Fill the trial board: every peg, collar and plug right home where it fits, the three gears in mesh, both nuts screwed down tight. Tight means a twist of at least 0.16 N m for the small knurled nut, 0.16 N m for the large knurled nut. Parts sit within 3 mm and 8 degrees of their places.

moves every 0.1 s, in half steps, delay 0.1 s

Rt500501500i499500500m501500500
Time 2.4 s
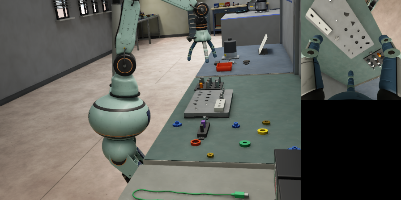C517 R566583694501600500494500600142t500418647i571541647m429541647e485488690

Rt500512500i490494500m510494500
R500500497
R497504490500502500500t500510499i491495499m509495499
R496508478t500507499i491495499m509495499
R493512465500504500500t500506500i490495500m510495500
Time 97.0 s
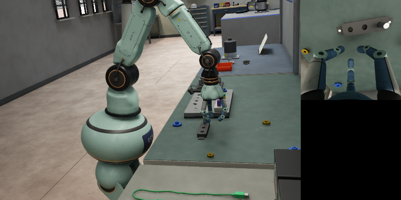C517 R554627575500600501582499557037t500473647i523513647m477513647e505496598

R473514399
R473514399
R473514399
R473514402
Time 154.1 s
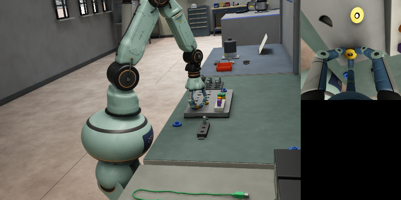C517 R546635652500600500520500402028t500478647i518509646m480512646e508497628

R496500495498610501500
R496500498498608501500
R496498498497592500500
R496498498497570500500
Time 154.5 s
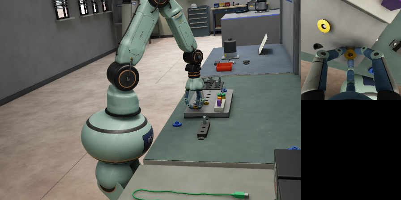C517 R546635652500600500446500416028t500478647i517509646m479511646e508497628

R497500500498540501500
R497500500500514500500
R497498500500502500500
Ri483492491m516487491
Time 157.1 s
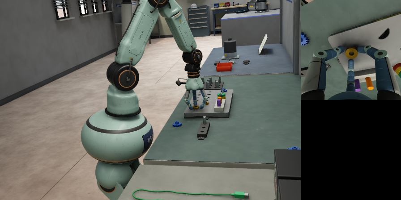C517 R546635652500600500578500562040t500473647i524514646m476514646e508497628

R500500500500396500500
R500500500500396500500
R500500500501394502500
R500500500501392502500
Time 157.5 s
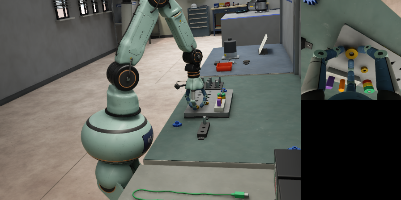C517 R546635652500600500511500599040t500473647i524514646m476514646e508497628

R500500500500394500500
R500500500502396499500
R500500500503394500500
R500500500500394500500
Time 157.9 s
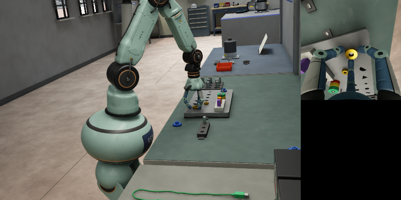C517 R546635652500600500429500570040t500473647i524514646m476514646e508497628

R500500500500396500500
R500500500500394500500
R500500500500394500500
R500500500501396502500t500506499i497498500m503498500
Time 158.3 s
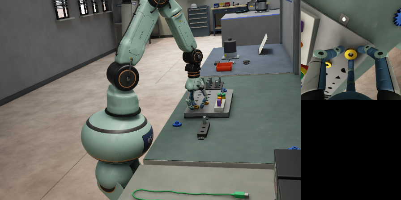C517 R546635652500600500400500508040t500473647i524514646m476514646e508497628

R500500500501416502500
R500500500500440500500t500506500i497498501m503498501
R500500500500468500500t500499500i497498500m504498500
Rt500499500i496498500m499500500
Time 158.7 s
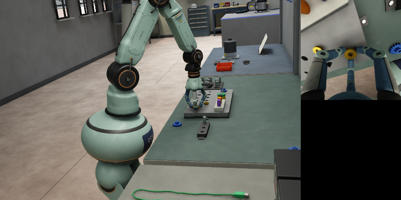C517 R546635652500600500408500461032t500476647i520512647m478512647e508497628

Ri496497500
Ri496497500m499501500
R500500500502504499500t500503499i498499499m504498499
R500500500500528500500t500507498i494496497m509495497
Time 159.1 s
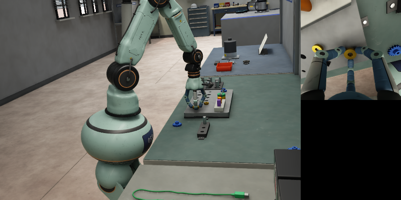C517 R546635652500600500406500465031t500476647i518510647m478512647e508497628

R500500500500556500500t500508497i492495496m510494496
R500500500499582498500t500509496i490495495m511493495
R500500500499600498500t500510496i487494494m512492495
R500500500500608500500t500511495i486493492m514490493
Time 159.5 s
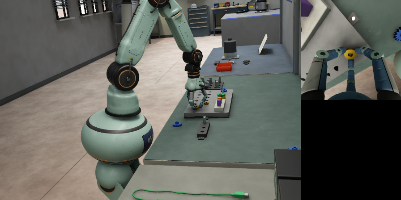C517 R546635652500600500402500518029t500478646i518510646m480513646e508497628

R500500500500610500500t500512495i484492491m515489492
R500498500498610501500t500513494i482491490m517488491
R503498500498610501500t500514494i482490490m518487490
R503500500499610498500
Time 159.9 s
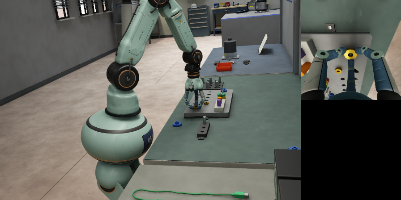C517 R546635652499600500447500585028t500478646i518510646m480513646e509498628

R502498499499610498500
R502498499499610498500
R503498498500608500500
R503498498500610500500
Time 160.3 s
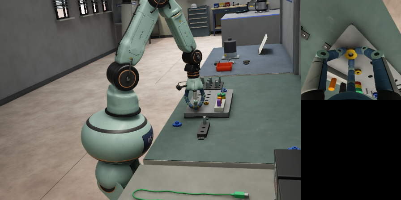C517 R546635652500600500526500596028t500479646i518510646m481513646e508497628

R503500498498610501500
R503500498497610500500i480491490m515486491
R502498496499610498500
R502498496499610498500
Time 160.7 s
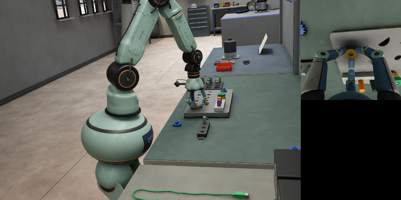C517 R546635652500600500589500546028t500478646i519510646m481513646e508497628

R502500496500608500500
R501500494500610500500i479492489m514486491
R501498494498610501500
R499498496498610501500
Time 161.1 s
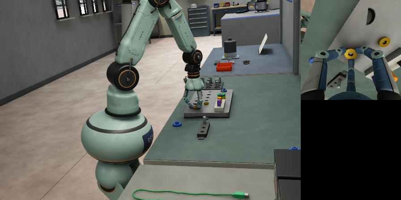C517 R546635652500600500594500466028t500478646i519509646m481512646e509498628

R499500496497610500500
R498498494497612500500
R496498495500608500500
R498500497500610500500
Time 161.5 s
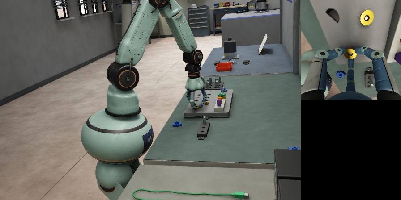C517 R546635652500600501529501404028t500477646i518509646m481511646e509498628

R498498497497610500500
R498498497497610500500
R498500497498608501500
R496498498500592500500
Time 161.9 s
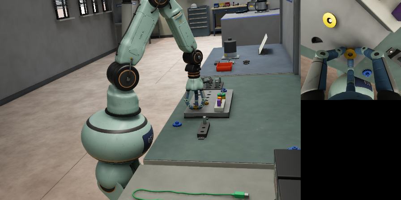C517 R546635652500600500451500413028t500477646i517510645m479510646e509498628

R497498500500570500500
R497498500498538501500
R497498500498514501500
Rt501515493i482492490m517489491
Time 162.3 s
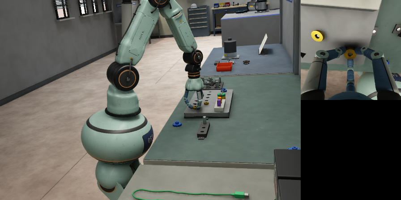C517 R546635652500600500431500427028t500477646i517510645m479510646e509498628

hold
R497498500500498500500t501511495i486494493m513492494
R497498500500490500500t500504499i495498498m505497498
R497498500500476500500t500499500i501500500m499500500
R498498501500444500500t500497500i503501500m497502500
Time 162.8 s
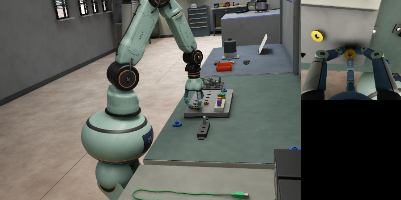C517 R546635652500600500435500424029t500476647i517510646m478511646e509498628

R498500501500410500500t500497500i503502500m497502500
R500500500500396500500
R500500500501394502500m499500500
R500500500501394502500i502501500
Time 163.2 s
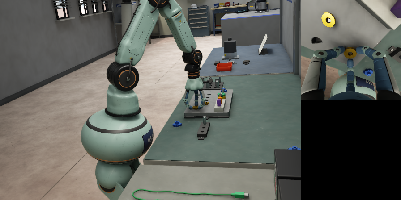C517 R546635652500600500495500400036t500473647i521512646m476512646e509498628

R500500500500396500500t500499500i503501500m500501500
R500500500500394500500
R500500500501394502500i502501501m500502500
R500500500501394502500
